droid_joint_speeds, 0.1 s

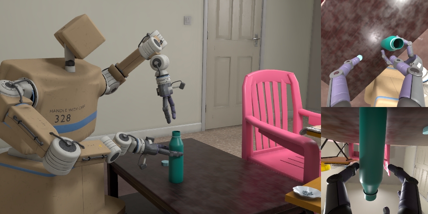R joints 78 7 -93 94 9 -34 -31, 503 168 508, 54 80 -26, -83 56 0, 69, tips 0 -45 146, 0 40 146. L joints 158 29 -113 115 -75 24 -85, 461 233 629, 21 4 -98, 22 -98 1, 74, tips 0 46 146, 0 -45 147. Torso joints 51. Camera 1069 -1024 919, -46 87 -17, 89 46 0

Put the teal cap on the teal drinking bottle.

[0.01, 0.00, 0.00, 0.01, -0.01, -0.01, 0.00, 0.51, 0.000, 0.017, 0.000, 0.000, -0.014, 0.000, -0.14, 0.28, -0.23, 0.50, 0.04, -0.22, 1.41, 0.41, 0.000, 0.000, 0.000, 0.000, 0.000, 0.000, -0.002]
